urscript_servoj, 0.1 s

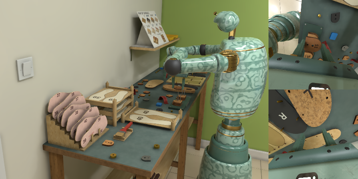R joints 84 48 -81 97 105 -105 -79, 535 -269 98, 16 -6 -99, 32 95 0, 58. L joints 93 40 -86 130 126 -114 -142, 351 132 143, 1 0 -100, 100 0 1, 52. Torso joints 333. Base. Camera -14 1798 645, 36 -89 -30, -93 -38 2
servoj([1.4687, 0.8377, -1.4137, 1.6996, 1.8388, -1.8340, -1.3826]) # right
rq_move(122) # right
servoj([1.6197, 0.6975, -1.4956, 2.2758, 2.1979, -1.9946, -2.4749]) # left
rq_move(135) # left
set_torso([0.333])
set_base([0.000, 0.000, 0.0000])

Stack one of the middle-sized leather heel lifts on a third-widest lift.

servoj([1.5897, 0.6818, -1.4911, 2.2867, 2.1409, -1.9792, -2.4690]) # left
rq_move(158) # left
set_base([0.000, 0.000, -0.0001])
